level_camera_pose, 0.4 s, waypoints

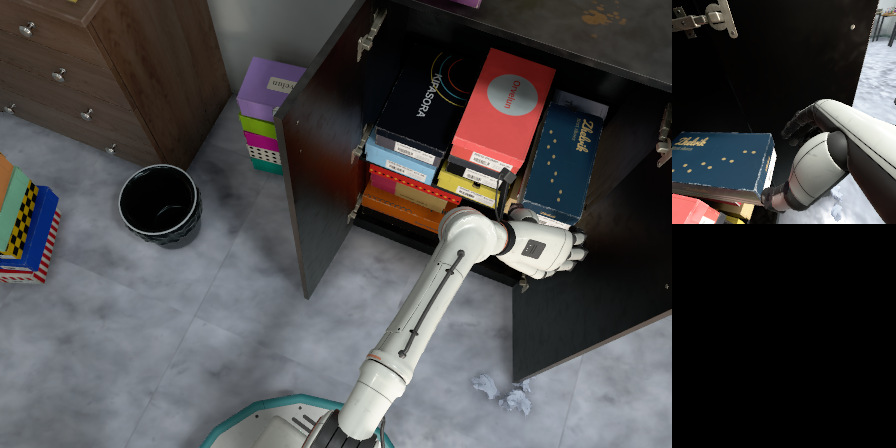R 437 1106 466, 33 74 58, 87 0 -49, 95, tips 21 8 177, 30 126 178, 6 122 178, -18 123 173, -39 116 155. Base. Camera 1871, 0 92 38, 100 0 0
R609776367533574558587500451095t500500500i500500500m500500500r500500500l500500500 B500500500

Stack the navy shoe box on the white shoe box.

R610780367533575558587500451059t500518500i500479500m500480500r500480500l500490500
